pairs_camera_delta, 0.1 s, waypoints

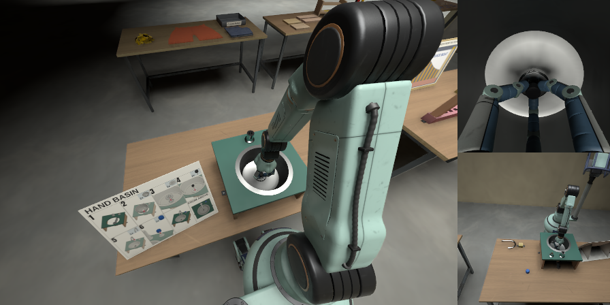R 156 103 740, 0 57 82, 26 79 -55, 19, tips 0 -18 146, 14 8 146, -16 9 146. Base. Camera 784, 0 -57 -83

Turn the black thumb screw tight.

position x=+0 y=+0 z=-1 rotation rx=-0.1 ry=-0.3 rz=-0.4 grip=-14 thumb thumb_x=+0 thumb_y=+2 thumb_z=-1 index index_x=-3 index_y=-2 index_z=-1 middle middle_x=+2 middle_y=-2 middle_z=-1 | base forward=+0 left=+0 turn_left=+0.0
